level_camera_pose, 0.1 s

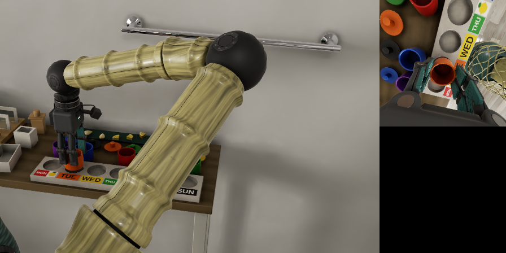R -298 644 968, 0 100 0, -14 0 -99, 50. Camera 714, 2 49 87, 100 -5 0
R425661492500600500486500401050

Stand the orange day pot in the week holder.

R426662492500600500486500401048
